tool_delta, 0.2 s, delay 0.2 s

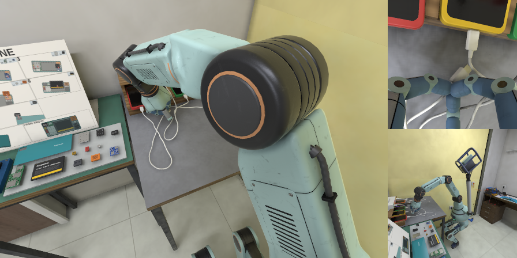R -107 436 492, 17 93 33, 98 -18 1, 0, tips 0 -9 132, 5 3 130, -7 5 132. Base. Head -22 47. Camera 466, 0 73 68, 100 0 0

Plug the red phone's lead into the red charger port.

R494497493500500500501t500506496i495497496m508494494 B500500500
